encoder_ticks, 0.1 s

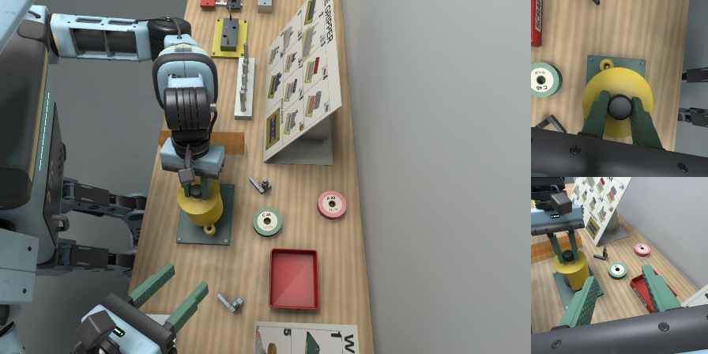R joints 35 56 37 138 -81 83 -18, 383 -312 283, 64 61 -46, 76 -58 29, 56. L joints 103 2 -67 95 87 -94 159, 399 -114 149, -12 -33 -94, -93 36 0, 27. Torso joints 430. Camera 480 -383 777, 10 40 -91, 98 -18 3
2441,2689,2464,3622,1130,2997,1846,56,3216,2075,1284,3130,3040,979,3858,27,430

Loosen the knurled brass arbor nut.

2436,2684,2459,3623,1119,2992,1849,56,3233,2073,1289,3125,3056,975,3862,0,431
